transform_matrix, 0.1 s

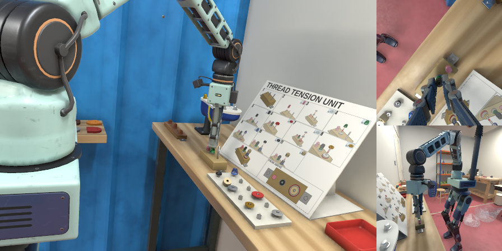R 515 389 73, 1 1 -100, 56 83 1, 14. Base. Camera 84 -463 372, 36 90 -27, 93 -33 12
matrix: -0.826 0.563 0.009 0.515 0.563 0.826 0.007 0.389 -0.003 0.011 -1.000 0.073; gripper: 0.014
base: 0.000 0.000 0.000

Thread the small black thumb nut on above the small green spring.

matrix: -0.478 0.879 0.002 0.513 0.878 0.478 0.011 0.393 0.009 0.007 -1.000 0.072; gripper: 0.000
